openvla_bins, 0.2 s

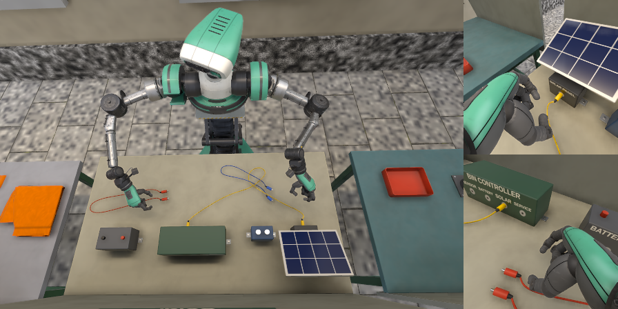R -406 234 1175, 49 32 81, 17 88 -44, 29, tips 15 17 123, 16 76 121, 6 45 62, -10 43 56, -22 42 51. L 307 197 1064, -20 76 62, -87 -42 24, 16, tips 17 -25 106, 17 -69 108, 6 -44 74, -10 -41 66, -22 -39 60. Base. Camera 1211, -3 -44 -90

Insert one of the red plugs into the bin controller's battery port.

136 130 133 128 128 128 77 128 128 128 128 128 128 128 128 128 128 128 128 128 128 128 128 128 128 128 128 128 43 128 128 128 128 128 128 128 128 128 128 128 128 128 128 128 128 128 128
